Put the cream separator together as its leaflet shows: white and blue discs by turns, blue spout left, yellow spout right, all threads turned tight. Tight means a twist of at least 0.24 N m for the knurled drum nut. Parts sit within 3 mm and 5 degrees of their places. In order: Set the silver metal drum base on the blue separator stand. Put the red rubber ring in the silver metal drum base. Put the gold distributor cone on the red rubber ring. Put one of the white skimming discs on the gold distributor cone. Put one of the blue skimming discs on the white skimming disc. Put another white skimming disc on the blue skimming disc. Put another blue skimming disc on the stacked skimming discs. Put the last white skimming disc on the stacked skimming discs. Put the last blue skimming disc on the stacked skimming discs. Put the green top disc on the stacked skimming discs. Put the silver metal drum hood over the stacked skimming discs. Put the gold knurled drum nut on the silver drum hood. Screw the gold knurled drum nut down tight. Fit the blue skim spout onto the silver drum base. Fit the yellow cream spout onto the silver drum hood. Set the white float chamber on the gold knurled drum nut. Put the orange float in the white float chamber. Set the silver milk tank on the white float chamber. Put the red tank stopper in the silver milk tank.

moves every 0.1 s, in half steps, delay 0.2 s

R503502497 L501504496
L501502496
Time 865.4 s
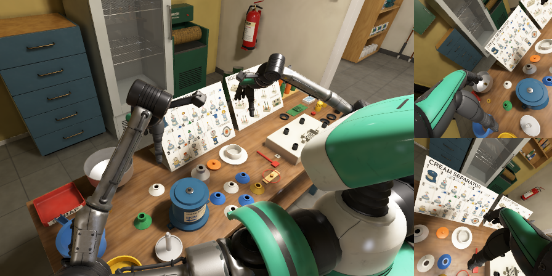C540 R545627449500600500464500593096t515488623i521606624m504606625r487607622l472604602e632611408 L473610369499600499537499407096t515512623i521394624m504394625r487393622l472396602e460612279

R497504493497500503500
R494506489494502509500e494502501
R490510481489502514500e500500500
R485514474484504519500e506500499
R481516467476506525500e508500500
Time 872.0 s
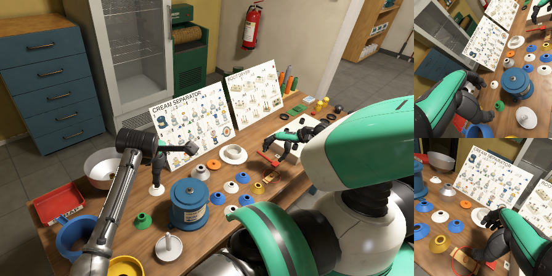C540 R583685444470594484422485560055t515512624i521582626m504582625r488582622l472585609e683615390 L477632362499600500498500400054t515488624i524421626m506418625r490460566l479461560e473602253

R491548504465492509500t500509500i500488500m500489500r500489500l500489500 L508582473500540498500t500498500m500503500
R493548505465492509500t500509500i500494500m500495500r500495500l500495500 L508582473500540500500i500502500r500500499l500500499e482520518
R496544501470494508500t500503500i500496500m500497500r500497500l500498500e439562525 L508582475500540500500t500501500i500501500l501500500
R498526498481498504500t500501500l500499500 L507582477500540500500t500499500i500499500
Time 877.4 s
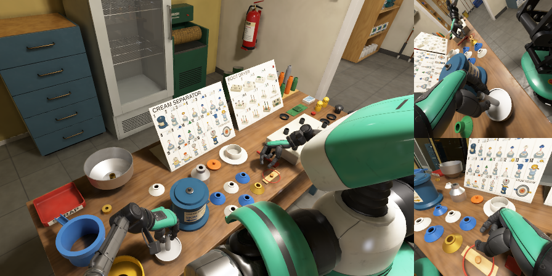C540 R579699445464577447417501556010t515528624i516563625m506544574r490540566l478540559e669630398 L481692351501600500424500435010t515468624i524443626m507441625r490460561l479461555e467609260

Rr500500501 L503414503t501488496i498507498m499505498l500499498
L506402510
L506398518r499499499l500499499
Ri499500500 L512398527t502488497l500499499
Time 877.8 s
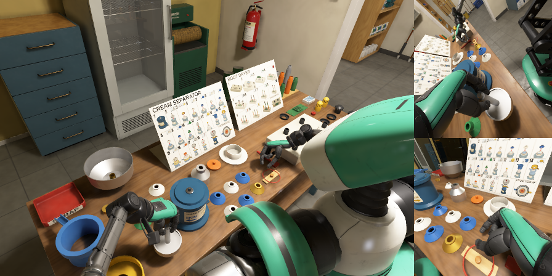C540 R580699445464577447417500556007t515531624i516563625m506543575r490540566l478540559e669630398 L481679352501600500424500435010t515467624i524443626m506441625r491459558l479460553e470606256

L518402539
L523410552r500499499l500499499
L528422566
L534442579
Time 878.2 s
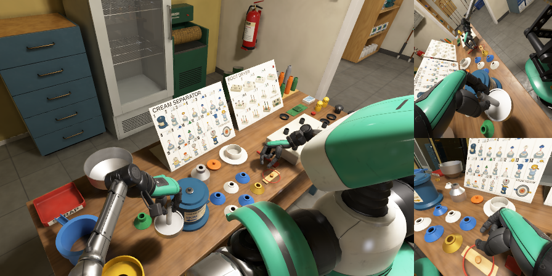C540 R580699445464577447417500556007t515531624i515563625m506543575r490540566l478540559e669630398 L483658357500600500424500435010t515467624i524443626m506441625r490459557l478459551e469607258

L538462588
L541486593e466542636
L540504589e479534624
L532524569
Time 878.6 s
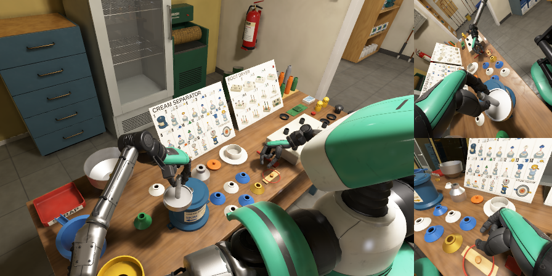C540 R579699445464577447417501556007t515531624i515563625m506543575r490540566l478540559e669630398 L489646373500600499424500435010t515467624i524443626m506441625r490458556l478458551e461613275

L523538544
L510530519
L503514503
hold
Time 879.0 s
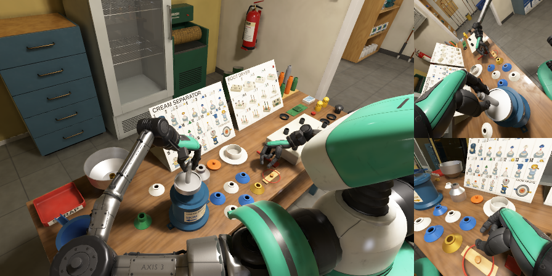C540 R580700445464577447417501556007t515531624i515563625m506543575r490540566l478540559e669630398 L496649388500600499424500435010t515467624i524443626m506441625r490458556l478458551e458618292

hold
hold
hold
L501502496501500496500
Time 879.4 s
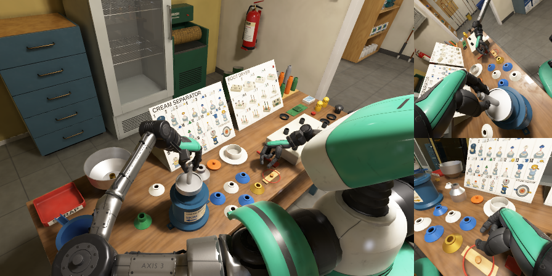C540 R580699445464577447417500556007t515531624i515563625m506543575r490540566l478540559e669629398 L496651388500600500425500434010t515467624i524443626m506441625r490458556l478458551e458619292

L501506494501500494500
L499512494
L501518496
L500520498
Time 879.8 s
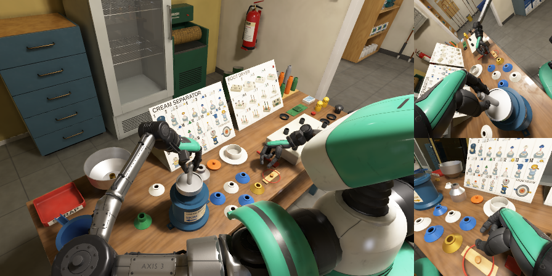C540 R580699445464577447417500556007t515531624i515563625m506543575r490540566l478540559e669629398 L496651388502600500425502434010t515467624i524443626m506441625r490458556l478458551e458619292

L501518496500498500500
L501510496500484500500
L501504496500470500500
L501502496500460500500
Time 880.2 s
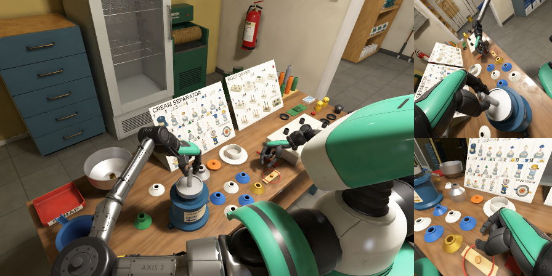C540 R580699445464577447417501556007t515531624i515563625m506543575r490540566l478540559e669629398 L496655388503600500425502434010t515467624i524443626m506441625r490458556l478458551e458619291

L501504496500458500500
L502504498500458500500
L500504498500460500500
L500504498502460500500
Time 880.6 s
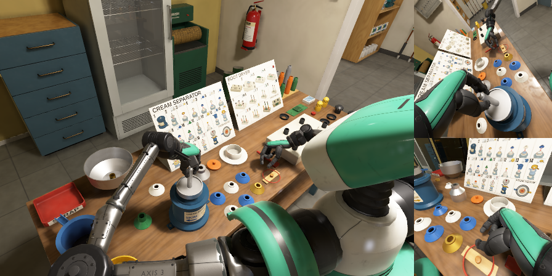C540 R580699445464577447417500556007t515531624i515563625m506543575r490540566l478540559e669629398 L496655388503600500443502418010t515467624i524443626m506441625r490458556l478458551e458618286

L501504496500460500500
L503504497500458500500
L502502498500458500500i498508497r500499500
L502500498502458500500
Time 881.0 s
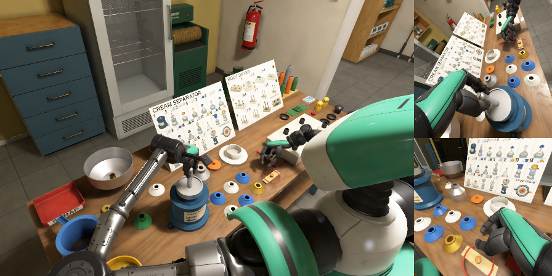C540 R580699445464577447417500556007t515531624i515563625m506543575r490540566l478540559e669630398 L496656388502600501468502405010t515467624i524443626m506441625r490458556l478458551e459617283

L501500496500460500500
L501500496500460500500
L500502498500464500500
L502504498502490500500
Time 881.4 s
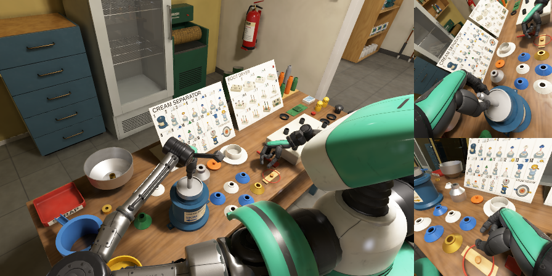C540 R580699445464577447417500556007t515531624i515563625m506543575r490540566l478540559e669629398 L496656389502600502497502400010t515467624i524443626m506441625r490457556l478458551e459617283

L500506498500518500500
L499508496500532500500
L499506496500530500500
L501502496502520500500
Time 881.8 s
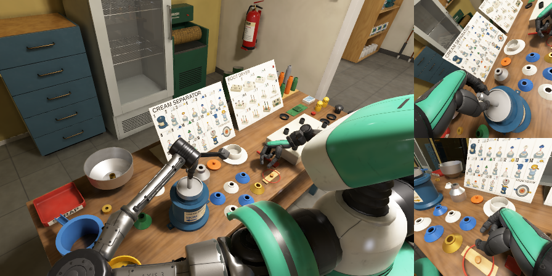C540 R580699445464577447417500556007t515531624i515563625m506543575r490540566l478540559e669629398 L496657389502600503505502400010t514467624i524444626m506441625r490457556l478458551e459617284

hold
hold
hold
R503526497e474534505
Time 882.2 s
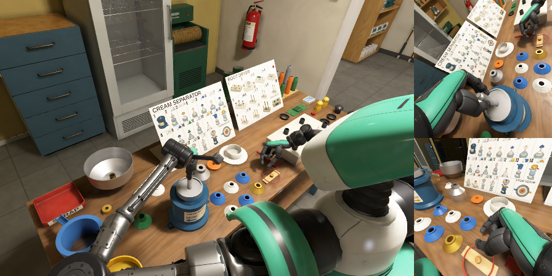C540 R580699445464577447417500556007t515531624i515563625m506543575r490540566l478540559e669629398 L496657388502600503491503400010t515467625i524444626m506441625r490457556l478458551e459617283

R505550497e469554501
R507562495e465560500
R505552497
R503538497
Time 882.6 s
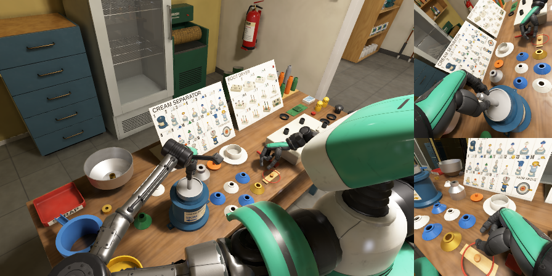C540 R580704445464577447417501556007t515531624i515563625m506543575r490540566l478540559e668634397 L496657388502600503491503400010t515467625i524444626m506441625r490457556l478458551e459617283

R501524496
R501510496
R501504496
hold
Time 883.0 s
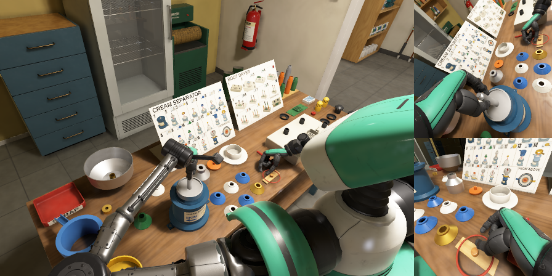C540 R580712445464577446417501556007t515531624i515563625m506543575r490540566l478540559e666639397 L496657388502600502491503400010t515467625i524444626m506441625r490457556l478458551e459617283

Rt499499500
Ri500501500
R501502496t499504500i500496500 Lt501494498i499504499m500502499
R501500496 L500500498t501500500i500501500m500501500
R501498496 L500498498t500501500i500499500m500499500
Rt499505500i501495500 L500496498t500501500i500498500m500498500
Rt499504500 L500486498t500502500i500497500m500497500
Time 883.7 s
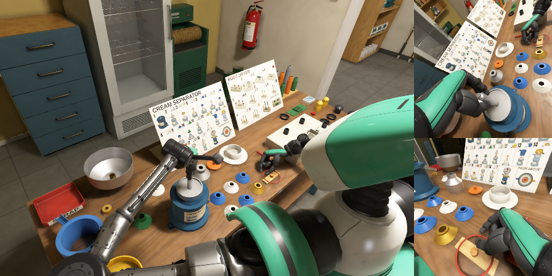C540 R580712445464577447417501556004t516533624i516560625m506543575r490540566l478540559e665640397 L496657388502600503491503400011t515468625i524443626m506441625r490457556l478458551e459617283

Rt500504500i501495500 L500470498500500500500t500502500i500497500m500497500
Rt500505500i501495500 L500452498t500507500i500490500m500492500r500501502l500501503
Rt500505500i500495500 L500438498t500511499i500485499m500487500r500502506e496494536
Rt500502499i500497499m500500499 L482436490500494500500t500515499i500482499m500484500r500501505l501502506
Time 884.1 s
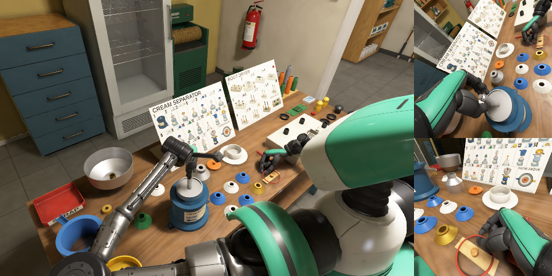C540 R580712445464577447417501556000t515537624i516555626m506543575r490540566l478540559e666639397 L496654389502600503491503400017t514471625i524440626m506438625r490457556l478458551e459617283

Rt500504498i500496498m500500497r500501498l501500499 L449446479500488502500t501513500i500485500m500486500l500501503
Rt500506498i501495498r500500497l501500498 L419468468498482502500r500500502l500500503
Rt500507498i501494498m500500497r500500497l500500497 L402488462498480500500r500500502l500500502
R501496496m500500497r500500497 L398506461498480500500t500501500r500500502
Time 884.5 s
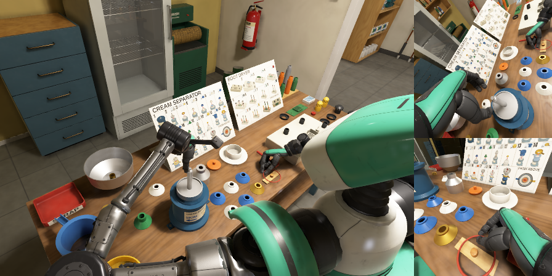C540 R580712445464577447417501556000t515538625i516554626m506543573r490540566l478540559e665639397 L492643387501600502494502400049t515485624i524421625m506421625r490459562l478460556e459614282

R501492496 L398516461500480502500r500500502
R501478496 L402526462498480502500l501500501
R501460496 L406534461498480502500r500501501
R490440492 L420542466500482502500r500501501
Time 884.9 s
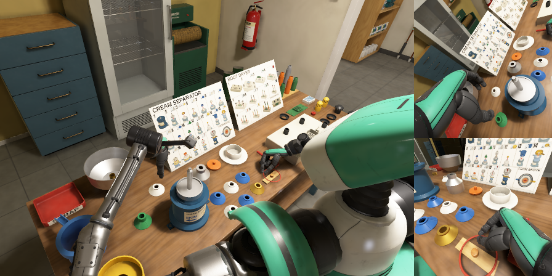C540 R580711445464577447417501556000t514539624i516554626m506543570r490540562l478540556e666639397 L472642380501600501508501400057t515489624i524417626m506417625r490459564l478460558e462611270

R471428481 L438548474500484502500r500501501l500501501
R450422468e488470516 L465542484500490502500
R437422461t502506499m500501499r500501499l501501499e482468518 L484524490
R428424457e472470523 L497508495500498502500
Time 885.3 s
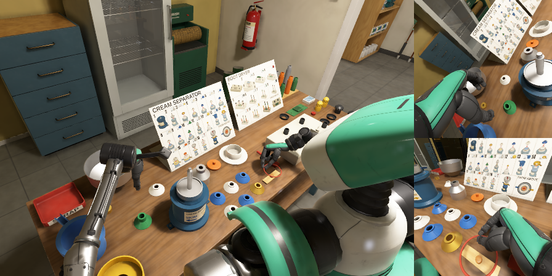C540 R578701444464577447417500556000t514539624i516554626m506543569r490540562l478540556e669634397 L456650374501600501521500402057t515489624i524417626m506417625r490460565l479460559e466609263

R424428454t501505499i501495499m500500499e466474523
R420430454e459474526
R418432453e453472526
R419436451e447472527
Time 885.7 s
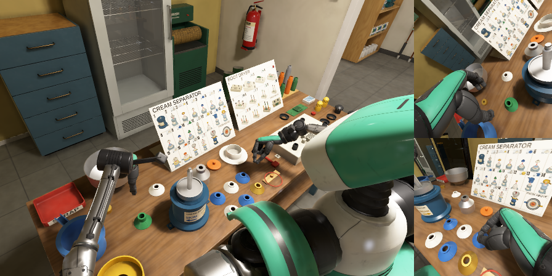C540 R564686436464577447417501556000t515541624i517552625m506544568r490541561l479541555e668627399 L454653373500600500523500403057t515489624i524417626m506417625r490460566l479461559e466609262

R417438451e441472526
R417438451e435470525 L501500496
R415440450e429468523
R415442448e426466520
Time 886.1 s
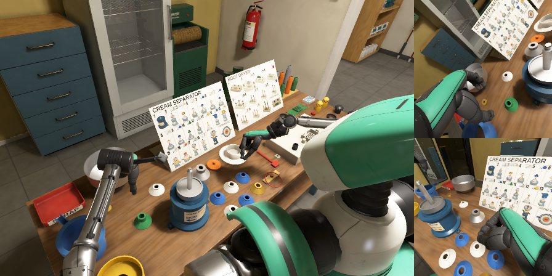C540 R547673428464577447417501556000t515541625i517552626m506544568r490541561l479541555e661619403 L454653373500600500523500403057t515489624i524417626m506417625r490460566l479461559e466609262

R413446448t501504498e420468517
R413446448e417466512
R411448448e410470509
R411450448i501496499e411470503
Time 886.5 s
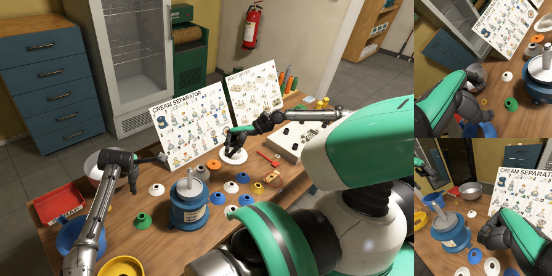C540 R529661418464577447417501556000t515541624i517552626m506544568r490541561l479541555e649610407 L454653373500600500523500403057t515489624i524417626m506417625r490460566l479461559e466609262

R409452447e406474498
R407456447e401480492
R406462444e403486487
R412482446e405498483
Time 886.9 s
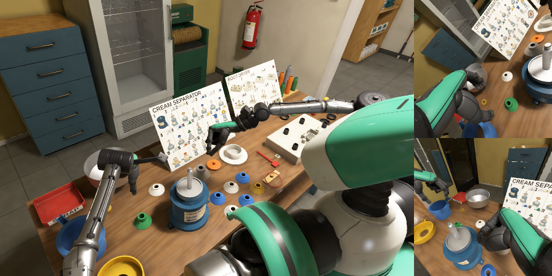C540 R511651409464577447417501556000t515540624i517552626m506544568r490541561l479541555e633601407 L454653373500600500523500403057t515489624i524417626m506417625r490460566l479461559e466609262

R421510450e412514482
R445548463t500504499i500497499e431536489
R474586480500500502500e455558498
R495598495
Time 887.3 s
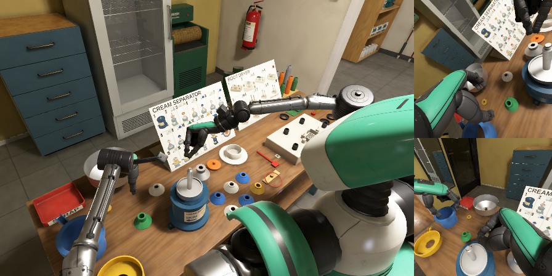C540 R493646399465577447417501556000t515540624i518551626m506544568r490541561l479541555e616596404 L454652373500600500523500403057t515489624i524417626m506417625r490460566l479461559e466609262

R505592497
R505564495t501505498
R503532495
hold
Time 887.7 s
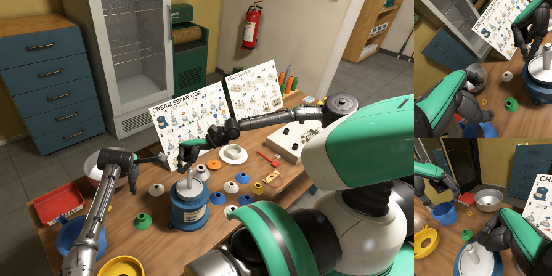C540 R489663397464576446417501556000t514539624i517550625m506544568r490541561l479541555e610604403 L454653374500600500523500403057t515489624i524417626m506417625r490460566l479461559e466609262

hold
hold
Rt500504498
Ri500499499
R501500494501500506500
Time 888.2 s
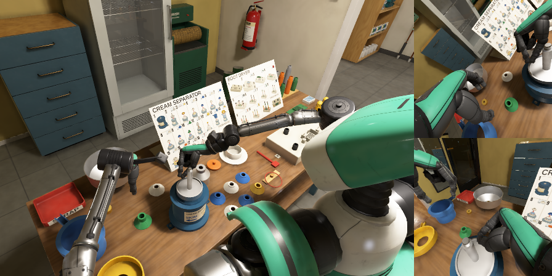C540 R489667397464576446417500556000t515539624i517550625m506544568r490541561l479541555e609606403 L454653373500600500523500403057t515489624i524417626m506417625r490460566l479461559e466609262

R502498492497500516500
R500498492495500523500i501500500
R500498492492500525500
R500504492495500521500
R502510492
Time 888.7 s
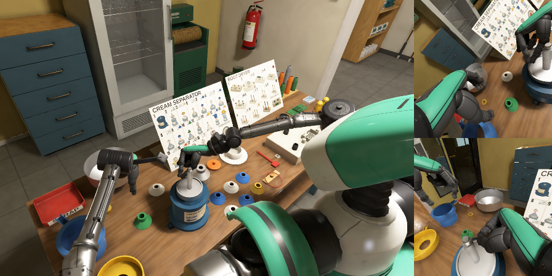C540 R489667396458572445417494556000t514538624i518549625m506544568r490541561l479541555e612610405 L454653373500600500523500403057t515489624i524417626m506417625r490460566l479461559e466609262

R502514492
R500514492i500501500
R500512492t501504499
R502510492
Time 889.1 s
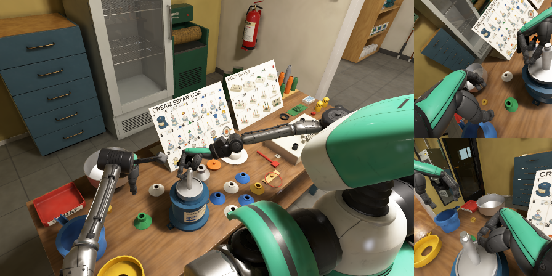C540 R488669396451566443418488556000t514538624i518549625m506544568r490541561l479541555e614618406 L454653373500600500523500403057t515489624i524417626m506417625r490460566l479461559e466609262

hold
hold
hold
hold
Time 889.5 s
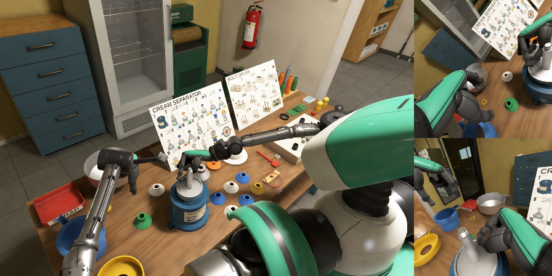C540 R488671396451566443418488556000t515538624i518549625m506544568r490541561l479541555e614620405 L454653373500600500523500403057t515489624i524417626m506417625r490460566l479461559e466609262

Rt500501499i500505501m500500501r500500501l500499501
Rt500495500i499511502m500500504r500499503l500500502
Rt500492500i498516502m500500506r500498503l500500503
Ri498514501r500499503l500500502
Rt500496500i498509500r500500502l500500502
Rt500499500i499503498l500499501
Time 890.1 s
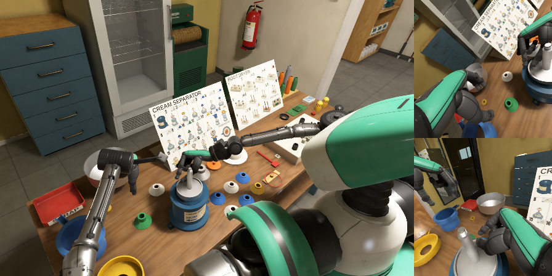C540 R488671396451566443418488556003t515532624i517558627m506543573r490540564l479540557e614620405 L454653373500600500523500403057t515489624i524417626m506417625r490460566l479461559e466609262

Rt500501500i499500499r500501501
Rl500499501
hold
R503496495
R510484502l501500500
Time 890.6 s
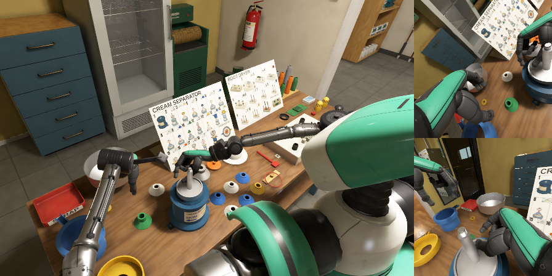C540 R488671396451566443418488556007t515531624i515563626m507544574r490540566l478539559e614620405 L454653373500600500523500403057t515489624i524417626m506417625r490460566l479461559e466609262

R517470514t501501501
R527454525e529506507
R532448530t500501500
R522460519
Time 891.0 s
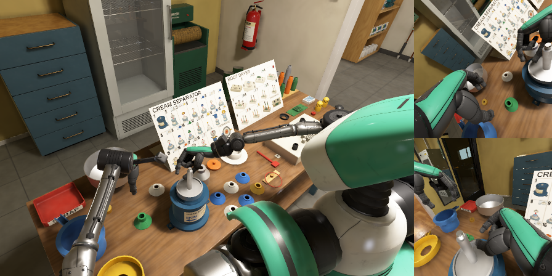C540 R490667399451566443418488556007t515531624i515562626m507544574r490541566l479539559e616619406 L454653373500600500523500403057t515489624i524417626m506417625r490460566l479461559e466609262

hold
hold
hold
hold
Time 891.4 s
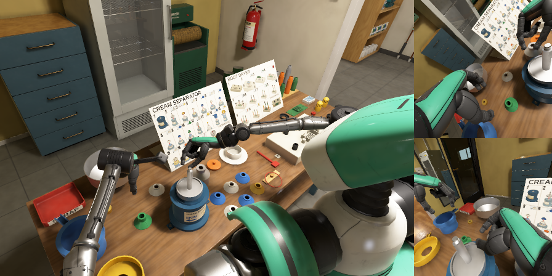C540 R494661403451566443418488556006t515532624i515562626m507544574r490541566l479539559e621616407 L454653373500600500523500403057t515489624i524417626m506417625r490460566l479461559e466609262

Li500499500m500501500
Lt500505501i498493501m500510497
Lt500514500i495485500m499530480
Lt500519499i494481498m500535462
Lt500517498i494485497m501525459
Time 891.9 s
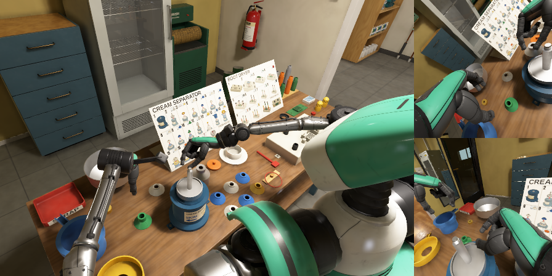C540 R494661403451566443418488556006t515532624i515562626m507544574r490541566l479539559e621617407 L454653373500600500523500403059t515492625i523412627m506424623r490460566l479461559e466609262

Li496492498
Lt500504499
Lm500501494
Lm500500496
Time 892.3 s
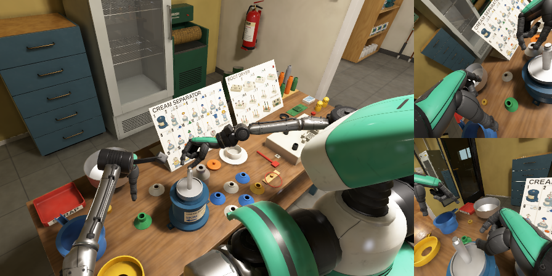C540 R494661403451566443418488556006t515532624i515562626m507544574r490541566l479539559e621617407 L454653373500600500523500403071t515512623i516394624m506456579r490460566l479461559e466609262

R518500500502500498500t500494500i499506500 Lt500495501i500505501
R548502507508498493500t500489500i499512500 Lt500490501i500511501
R576508517511496488500t500484500i499516500 Lt500485501i500512501
R592516520513494487500t500484500i500516500 Lt500487500i500513500
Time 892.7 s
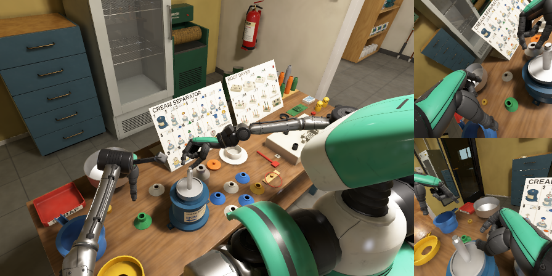C540 R496661403452567443418488556010t515529624i515566626m507544574r490541566l479539559e622616407 L454653373500600500523500403066t515509624i515398625m506457575r490460566l479461559e466609262

R600526522515492487500e567512503 Lt500488500i500512500
R602530521516492485500 Lt500497500i500505500m500500499
R600532520516492485500 Lt500491500i500510500m500500498r500500499l500500499
R598534522516492485500i500500499 Lt500499500i500502500m500500499r500500501l501500500
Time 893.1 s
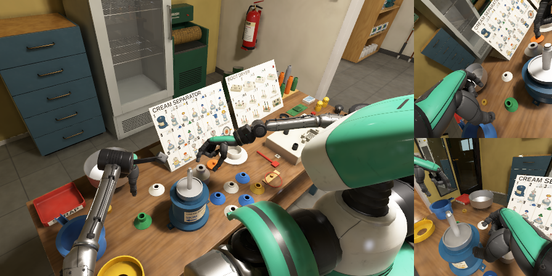C540 R514665408460576448415490551036t515512624i515583626m506544574r490541566l479539559e635614408 L454653373500600500523500403042t515492624i516415625m506457575r490460566l479461559e466609262

R598538522516490485500 Lt500494500i500506500r500500499l500500499
R598538522516490485500i500499500e552514489 Lt500501500i500498500m500500501r500500501l500500501
R598542522518492485500i500499500 Lt499500500
R594544521517492487500 Lt500501500
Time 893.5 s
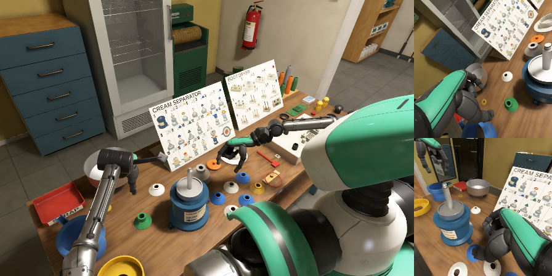C540 R534672413471584455411493546038t515511624i515583625m506544574r490541566l479539559e650615407 L454653373500600500523500403034t515488624i515420625m506457573r490460565l479461559e466609262

R592548518517490487500
R592552518517490487500
R586556519517490487500e532514485
R579562515515492487500
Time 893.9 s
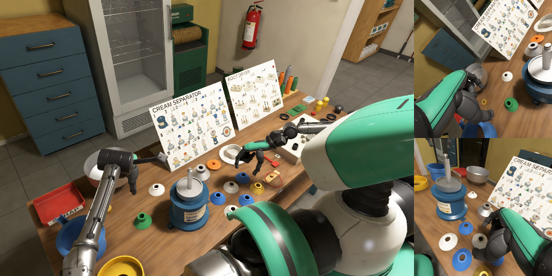C540 R553681418480591464408496540037t515511624i515582625m506544574r490541566l479539559e663616403 L454653373500600500523500403036t515489625i515418625m506457574r490460566l478461560e466609262

R561564511515492489500
R542566505512494490500
R522550503510496494500
R509528498
